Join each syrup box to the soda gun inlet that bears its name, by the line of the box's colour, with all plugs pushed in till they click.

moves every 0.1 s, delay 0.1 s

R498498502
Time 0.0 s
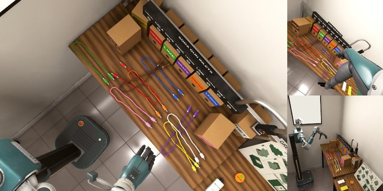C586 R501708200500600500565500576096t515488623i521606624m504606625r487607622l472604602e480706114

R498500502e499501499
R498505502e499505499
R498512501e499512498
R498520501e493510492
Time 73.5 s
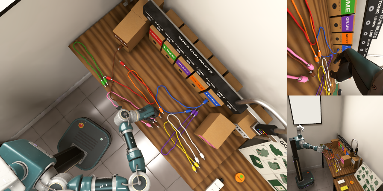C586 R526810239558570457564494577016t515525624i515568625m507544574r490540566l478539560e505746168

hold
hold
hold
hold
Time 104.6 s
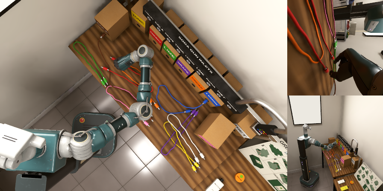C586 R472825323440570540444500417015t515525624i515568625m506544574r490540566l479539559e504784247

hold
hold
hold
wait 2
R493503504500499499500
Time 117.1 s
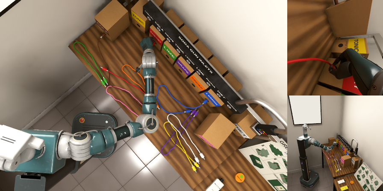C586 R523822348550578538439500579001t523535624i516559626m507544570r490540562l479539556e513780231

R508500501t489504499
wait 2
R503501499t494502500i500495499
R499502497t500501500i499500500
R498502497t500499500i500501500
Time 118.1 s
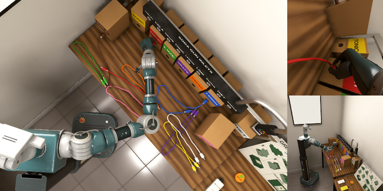C586 R523822347550577538439501579005t524533624i516563626m507544571r490540563l479539557e514779230

R471474493t494494501i499507500m500500502r500500502l500500502
R472480494t493496501r500500502
R479487496m500500502r500500502
R489494498l500500501
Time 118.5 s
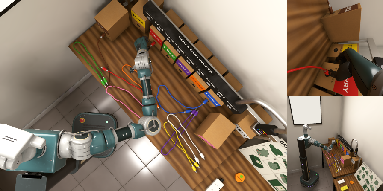C586 R514812345551577538439501579015t518526625i515569626m507544572r490540565l479539558e515777228

R495497499t499500500
R498499499i500499500m500500501
Rt499500500
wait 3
R489498491500504500500
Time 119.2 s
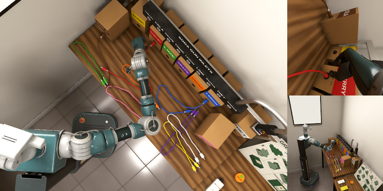C586 R511811345551577538439501579015t515525625i515568626m507543574r490540566l478539559e515778229

R478496483501509500500
R467493479501514500500
R464489481502518499500
R466483491502520499500
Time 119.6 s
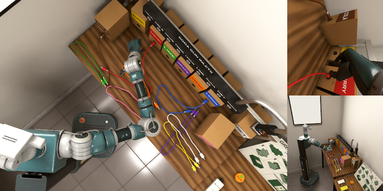C586 R502809339555577532450499587015t515525625i515568626m507543574r490540566l478539559e513782227

R471479500503521499500
R476476509503521499500
R479475514503521499500
R480473516503521498500
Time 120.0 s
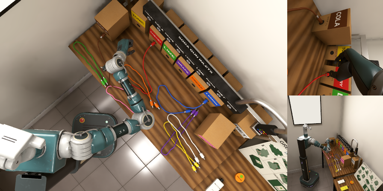C586 R493802339562576520474496596015t515525625i515568626m507543574r490540566l478539559e506788237

R480474516502521498500
R481475515502520497500
R483476515502518498500
R486480511502515498500
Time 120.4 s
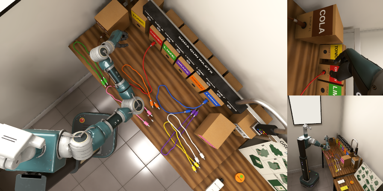C586 R485791346568573502506492600015t515525625i515568626m507543574r490540566l478539559e490789260

R490486507502510498500
R494493503501505499500
R498497500500502499500
hold
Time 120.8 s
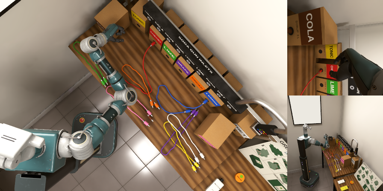C586 R481786349569573494518491598015t515526625i515568626m507543574r490540566l478539559e485787266

hold
hold
B500501498
B499504490
B498509478
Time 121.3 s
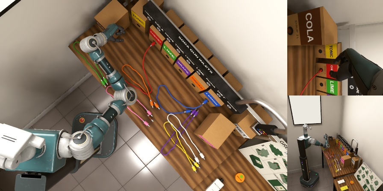C586 R482786348569572494518491598015t515526625i515568626m507543574r490540566l478539559e485787265

B497515465
B496520454
B496524444
B495528435
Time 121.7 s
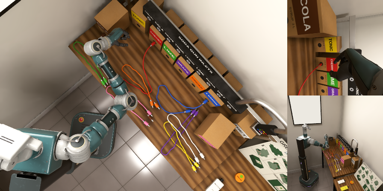C586 R489786340568572488526491596015t515526625i515568626m507543574r490540566l478539559e485787257

B495531428
B495533423
B495534419
B495536416
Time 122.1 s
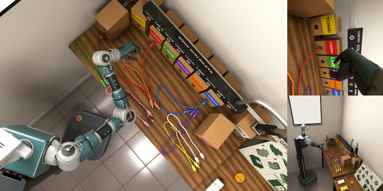C586 R503786319565572475545491589015t515526625i515568626m507543574r490540566l478539559e483787239

B495536415
B495536416
B495534420
B495532425
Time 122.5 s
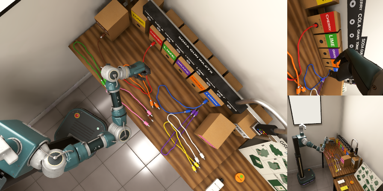C586 R515786287556572459567491574015t515526625i515568626m507543574r490540566l478539559e474787212

B496529432
B496525439
B497521449
B497517459
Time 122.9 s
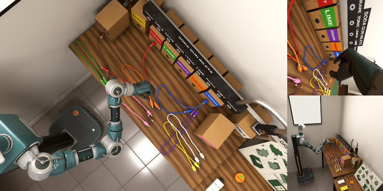C586 R519786265548572450578491562015t515526625i515568626m507543574r490540566l478539559e467787201

B497512471
B498507483
hold
hold
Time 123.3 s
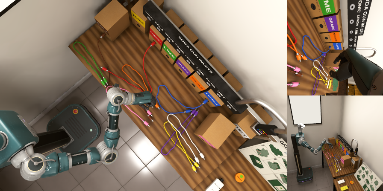C586 R519786253543572446583491554015t515526625i515568626m507543574r490540566l478539559e461787193

hold
hold
hold
R497508507500504499500
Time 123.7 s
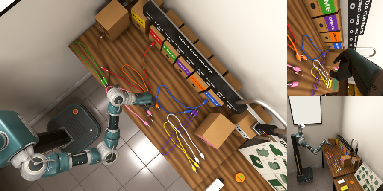C586 R519787253543572446583491554015t515526625i515568626m507543574r490540566l478539559e461787194

R497520515500508498500
R496533525500513498500
R495540530499517497500
R494544533499519496500
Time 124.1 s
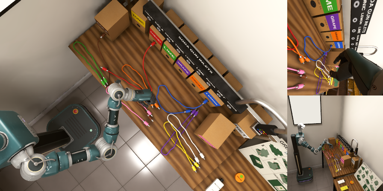C586 R518796259537571441590489543015t515526625i515568626m507543574r490540566l478539559e457790205

R494546532499518496500
R495546527500515497500
R496544520500512497500
R497536512500507498500
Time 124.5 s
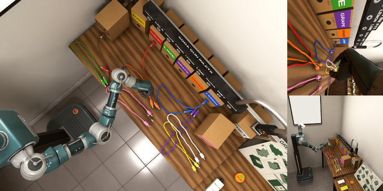C586 R516812270526569433596486523015t515526625i515568626m507543574r490540566l478539559e451790220

R499525505
R499512501500500500500
R499504499
hold
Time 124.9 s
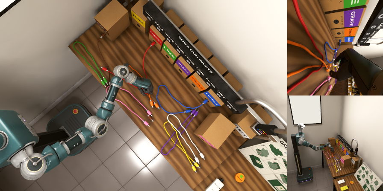C586 R516824273523568431597484517015t515526625i515568626m507543574r490540566l478539559e446790227

hold
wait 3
R503505489503497500500
R508510479505494501500
R511514469506492502500e511517454
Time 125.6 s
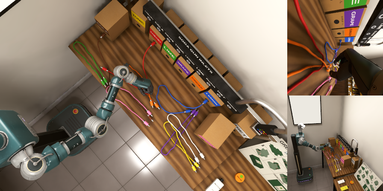C586 R516824273524569432597484518015t515526625i515568626m507543574r490540566l478539559e447791225

R511514470507491502500
R507517478505493501500
R503517488503496500500
R500511497
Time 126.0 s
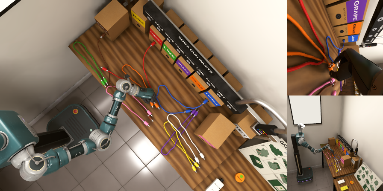C586 R521832261530576442595484528015t515526625i515568626m507543574r490540566l478539559e450799206

hold
hold
R499501499
hold
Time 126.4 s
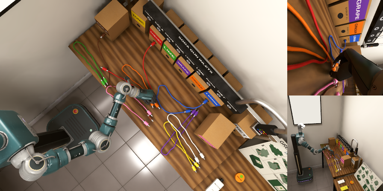C586 R522833261531576443594484529015t515526625i515568626m507543574r490540566l478539559e449799206

R499501499
Rt500500499
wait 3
Ri500500499
Rt500503501i500499500
Ri501500500
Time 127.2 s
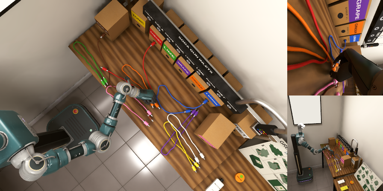C586 R522833261531576443594484529015t515526624i515568625m507543574r490540566l478539559e449799206

Rt500504500i500501500
Rt500505500i500501500
Rt500505500
Rt500504500i500501500
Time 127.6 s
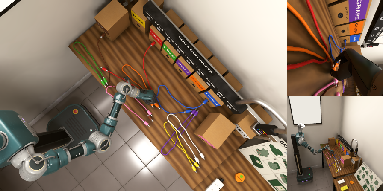C586 R522834261531576442594484529011t515531624i515569625m507544574r490540566l478539559e449799206

Rt500505500
Rt500505500
Rt500505500i500501501
Rt501503499i501496500
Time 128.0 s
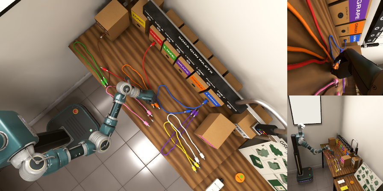C586 R522834261531576442594484529007t515535625i515570625m507544574r490540566l478539559e449799206

Rt501505498i501492499m500500498r500500499l501500499
Rt501507498i501490498r500500498l501500498
Rt501507498i501492498m500500498
Rm500500498r500500498
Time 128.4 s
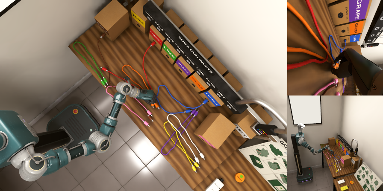C586 R522833261531576442594484529004t514537624i515567625m507544572r490540565l479539558e449799206

Ri501494499
hold
hold
Rt502506498
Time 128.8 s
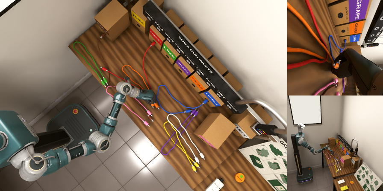C586 R522833261531576442594484529003t514537624i515567625m507544571r490540563l479539557e449799206

R500494500500500501500
R502481502499500501500
R508466509497499502500
R515455519495499504500t501507498i500493498l500500499
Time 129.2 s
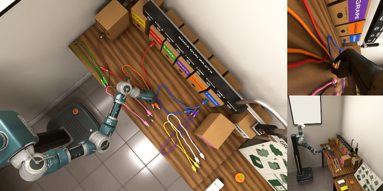C586 R522831261530576442595485529002t515538624i516567625m507544571r490540563l479539557e450798206

R521451526493499505500t501509498i500491498m500500499r500501499
R523453528492498506500t501510497i501491498
R521460524492498505500t502511496i502490497r500501498
R516470518494498504500t502513496i502488497m499500499l500501499
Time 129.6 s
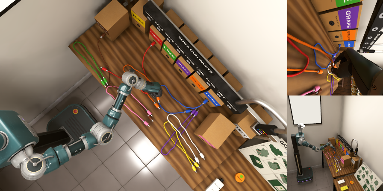C586 R530813269526572436595494531002t515538624i515566625m507544570r490541563l479539556e455784220

R509481511t502514495i502487496
R503491505499499501500t502515495i502486496m500500499
R500497501t502516494i502485495m500500499r500500499l500500499
Rt503517494i502484495m500500499
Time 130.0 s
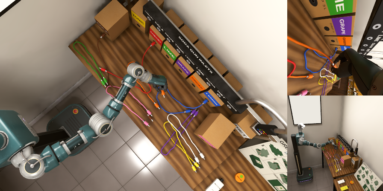C586 R535805275524569432594500533001t515539624i516566625m506544569r490541561l479540555e455773230

Rt503518493i502482495m500500499
R498499500500500499500
R497499499t503520492i503481494m500500499r500500499l500500499
R496499499t503521491i503480493m500501499 B501499501
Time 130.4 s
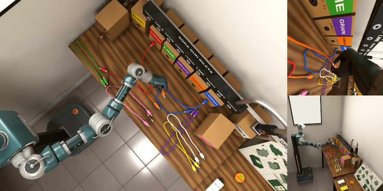C586 R536805275524569432594500533001t515539624i515565625m506544568r490541560l478540555e455773230

R495499499t503522490i503478492m500501499 B503498501
R494499499 B504497501
R493500498t503524489i504477491m500500499r499501499l501501499 B505496500
R491500498t504525489i505476491 B506495500
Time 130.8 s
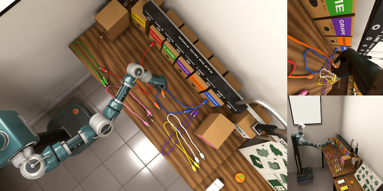C586 R535805275524569432594500533001t515539624i515565625m506544567r490541559l478540554e456774230

R490499498t504526488i505475490m500500499r500501499 B507495500
R489499499i504474489m500500499r500500499l500500499 B508494501
R488499499t505527487i501472488m500500499 B508494501
R486499499t508528486i499472487m500500499r500500499 B509493501
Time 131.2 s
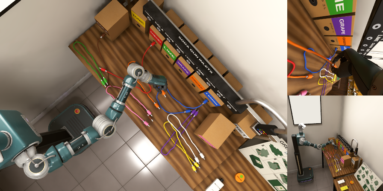C586 R535805275524569432594500534000t512540623i522564625m506544565r490542558l478541553e460778227

R486499498500501500500 B510492501
R485499498t510531485i506471488m500500499r500501499 B511491501
R485500498t507532483i505471487l500501499 B512491501
R484500497t506533482i506470486m500501499r500501499 B512491501
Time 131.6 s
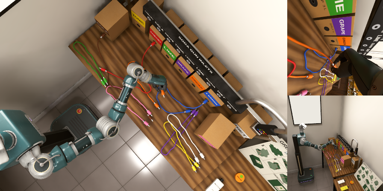C586 R535805275524569432594499533001t517539624i515564625m507544564r490543557l478541552e465781225

R483499498 B513490501
R482499498i504468485r500500499 B513490501
R482499498e500504496 B514490501
R482500497 B514490502
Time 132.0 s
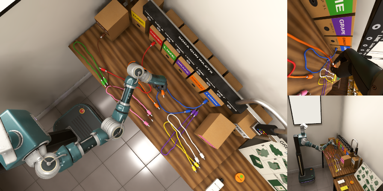C586 R535805275524570432594499533001t518539624i516565625m507545563r490543556l478542551e471785224

R482499498500501500500 B514489502
R481499498t503533483i504468485m500500499 B514489502
R480499497 B515488501
R481499497 B515489501
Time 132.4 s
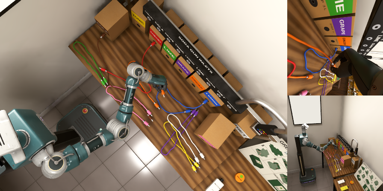C586 R535805275524570432594499533001t517539624i517565625m507545563r490543556l478542551e476786223

R482500498 B515489501
R481500498 B514489501
R480499498 B514489501
R482499497499501500500 B514489501
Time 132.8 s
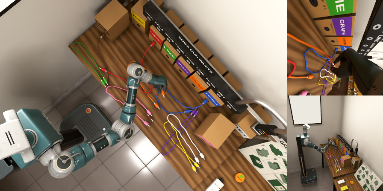C586 R535805275524570432594499533001t517539624i515564625m507545563r490543556l478542551e484790222

R483500497 B514490502
R483499500e488512504 B513490502
R483499499e479519507 B512491501
R483499498e476520508 B512491501
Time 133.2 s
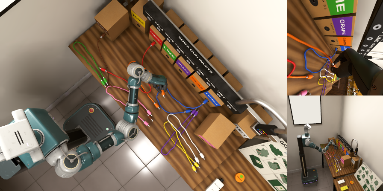C586 R536805275524569432594500533001t517539624i515564625m507545563r490543556l478542551e487793223

R485499497e479516506 B511491501
R487500498500500500500e482512506 B511492501
R488500499e484510506 B510493501
R488499499e486509505 B509493501
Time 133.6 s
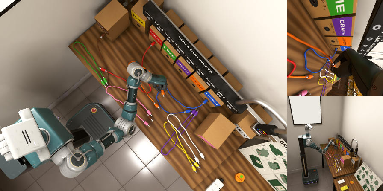C586 R535805275524569432594500533001t517539624i515564625m507545563r490543556l478542551e483801226

R489499500e488507505 B508494501
R490499498500501500500e490506503 B507494500
R491499499e491504503 B506495500
R492500499t502533483e493504502 B505496501
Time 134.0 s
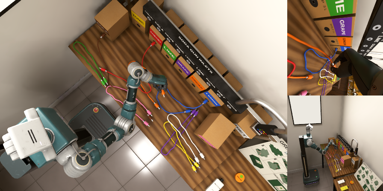C586 R536805275524569432594500533001t517539624i515564625m507545563r490543556l478542551e483803228

R494499499e494503502 B504497501
B503498500
R496499501
hold
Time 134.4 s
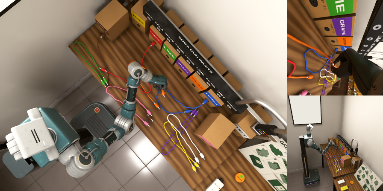C586 R536805275524569432594500533001t515539624i515564625m507545563r490543556l478542551e482804229

hold
hold
hold
R502499500500496500500
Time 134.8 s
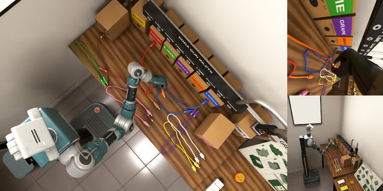C586 R535805275524569432594500533001t514539624i515564625m507545563r490543556l478542551e482805229

R506499499500491500500
R510500498500485500500
R513500497500482500500
R515499497500480499500
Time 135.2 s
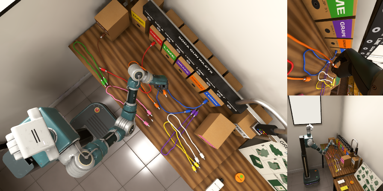C586 R538805275531569435590500543001t514539624i515564625m507545563r490543556l478542551e483806225

R515500497500480499500t506533483
R515500497501480500500
R515500497501480500500
R516499497500480500500
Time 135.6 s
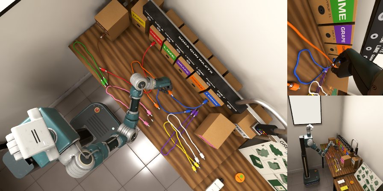C586 R545805274548569446575500566001t514539624i515564625m507545563r490543556l478542551e487808215

R515500497500480500500
R515499497500479500500
R514499496501479500500
R512500495501480500500
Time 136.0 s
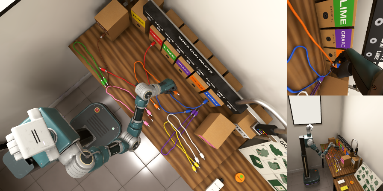C586 R553805274561569461553500585001t515539624i515564625m507545563r490543556l478542551e490809204

R510500495501480500500
R507501495500480500500
R504501495500480500500
R502501495501480500500
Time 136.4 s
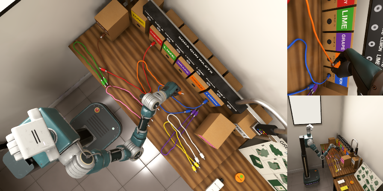C586 R558805272570570483524500597001t515539624i515564625m507545563r490543556l478542551e495807189

R501501494501480500500
R501501494501480500500
R501501494501479500500
R501502494500479500500
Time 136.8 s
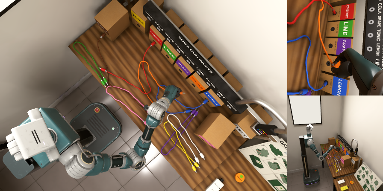C586 R559806271572570503496499600001t515539624i515564625m507545563r490543556l478542551e498803177

R502501494500480500500
R501502495500480501500
R502502495501480501500
R505504498501479500500
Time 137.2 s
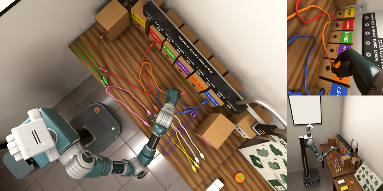C586 R560807270568570523468499595001t515539624i515564625m507545563r490543556l478542551e502796168

R510506503500479500500
R517512511500480500500
R521515517500482499500
R519515518500486499500
